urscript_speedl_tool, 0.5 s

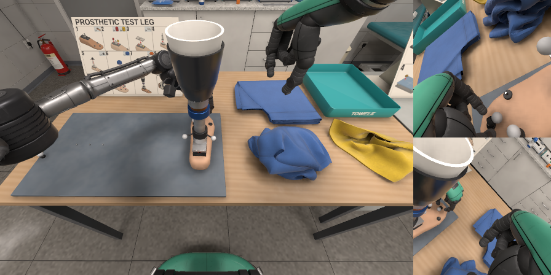R 130 162 271, 0 100 -1, -26 1 97, 24, tips 15 20 124, 15 74 125, 6 44 74, -10 40 66, -22 39 59. L -15 413 454, 4 100 1, -99 4 -16, 11, tips 15 -27 124, 15 -65 125, 7 -43 67, -10 -41 60, -22 -41 54. Base. Head 0 42. Camera 1268, 0 77 64, 100 0 0

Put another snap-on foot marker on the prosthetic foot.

speedl(in_tool([0.000, 0.000, 0.000, 0.00, 0.00, 0.00]), a=5) # right
rq_move(189) # right
set_thumb([0.000, 0.000, 0.000]) # right
set_index([0.000, 0.000, 0.000]) # right
set_middle([0.000, 0.000, 0.000]) # right
set_ring([0.000, 0.000, 0.000]) # right
set_little([0.000, 0.000, 0.000]) # right
speedl(in_tool([-0.001, -0.002, -0.035, 0.00, 0.00, 0.00]), a=5) # left
rq_move(225) # left
set_thumb([0.000, 0.000, 0.000]) # left
set_index([0.000, 0.000, 0.000]) # left
set_middle([0.000, 0.001, 0.013]) # left
set_ring([0.000, 0.004, 0.011]) # left
set_little([0.002, 0.003, 0.007]) # left
set_base([0.000, 0.000, 0.000])
set_head([0.00, 0.00])
